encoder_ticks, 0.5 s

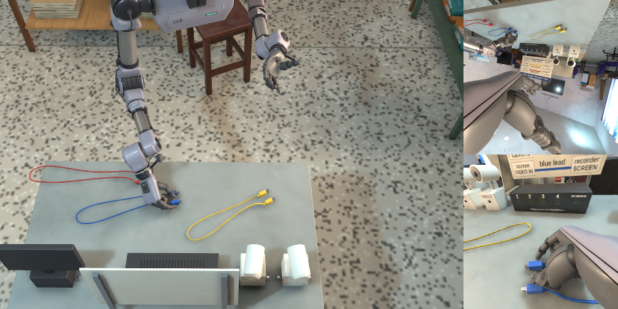R joints 0 7 94 25 -53 33, 508 -242 21, 13 60 -79, 91 -39 -14, 14, tips 15 26 124, 22 67 126, 5 43 74, -11 40 66, -27 38 59. L joints -49 17 135 -35 18 -86, 336 251 335, 86 10 50, -36 82 45, 96, tips 15 12 123, 26 -105 124, 5 -106 125, -16 -106 122, -40 -102 103. Torso joints 529. Base. Camera 1461 -359 1605, -55 20 -81, 33 94 1
2047,2133,3114,2333,1449,2428,14,15,26,124,22,67,126,5,43,74,-11,40,66,-27,38,59,1496,2239,3578,1653,2248,1072,96,15,12,123,26,-105,124,5,-106,125,-16,-106,122,-40,-102,103,529,0,0,2048

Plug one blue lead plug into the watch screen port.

2049,2131,3098,2335,1464,2421,14,15,26,124,22,67,125,5,44,75,-11,40,66,-27,38,60,1496,2239,3578,1654,2248,1071,96,15,12,123,26,-105,124,5,-106,125,-16,-106,122,-40,-102,103,529,0,0,2048
